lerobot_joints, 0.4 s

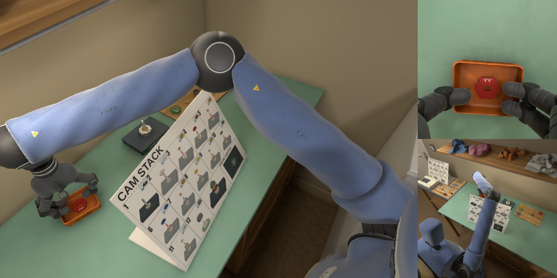R joints 126 -7 -120 71 -69 44 90, 816 211 30, 0 -1 -100, 23 97 -1, 44, tips 0 -35 159, 15 31 160, -15 32 161. Torso joints 335. Base. Camera 245 228 738, 44 -49 -75, -77 -64 -3
{"j1.pos": 125.8, "j2.pos": -7.4, "j3.pos": -120.0, "j4.pos": 71.2, "j5.pos": -69.1, "j6.pos": 44.2, "j7.pos": 90.2, "grip.pos": 29, "thumb_x.pos": 0.0, "thumb_y.pos": -34.8, "thumb_z.pos": 158.8, "index_x.pos": 15.2, "index_y.pos": 31.4, "index_z.pos": 160.3, "middle_x.pos": -15.2, "middle_y.pos": 31.8, "middle_z.pos": 160.7, "t1.pos": 335.2, "forward.pos": 0.0, "left.pos": 0.0, "turn_left.pos": 0.0}

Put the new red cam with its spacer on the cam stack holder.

{"j1.pos": 128.0, "j2.pos": -2.6, "j3.pos": -119.0, "j4.pos": 77.2, "j5.pos": -68.6, "j6.pos": 43.4, "j7.pos": 90.9, "grip.pos": 32, "thumb_x.pos": 0.0, "thumb_y.pos": -35.5, "thumb_z.pos": 158.8, "index_x.pos": 15.2, "index_y.pos": 33.6, "index_z.pos": 160.1, "middle_x.pos": -15.2, "middle_y.pos": 34.6, "middle_z.pos": 160.5, "t1.pos": 334.6, "forward.pos": 0.0, "left.pos": 0.0, "turn_left.pos": 0.0}
